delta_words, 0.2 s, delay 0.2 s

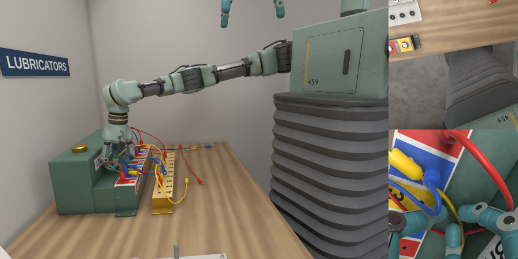R -264 282 685, -14 99 0, -99 -14 4, 14, tips 0 -16 145, 13 7 145, -13 7 145. L 116 -134 556, 0 100 0, -40 0 91, 142, tips 0 82 147, 71 -41 147, -71 -41 147. Base. Camera 384, -1 23 97, 100 3 0

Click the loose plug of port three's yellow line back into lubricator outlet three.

R left 4 down 10 away 2 cw 3 open 5t500498502i504502502m497502502 L tipaway 0 B500500500
